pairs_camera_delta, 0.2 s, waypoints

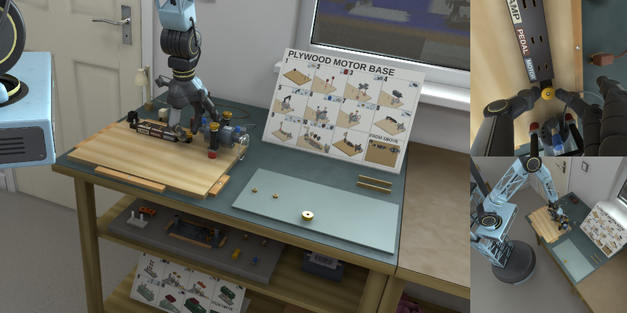R -136 -74 1312, 1 81 59, 57 -49 66, 25, tips 0 -26 176, 30 96 176, 0 22 177, -30 98 175. Base. Camera 615, 8 -87 -48

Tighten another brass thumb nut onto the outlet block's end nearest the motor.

position x=-1 y=+0 z=+1 rotation rx=+0.1 ry=+0.0 rz=+0.1 grip=+2 thumb thumb_x=+0 thumb_y=+0 thumb_z=-1 index index_x=+0 index_y=+0 index_z=+0 middle middle_x=+0 middle_y=+1 middle_z=+0 ring ring_x=+0 ring_y=+0 ring_z=+0
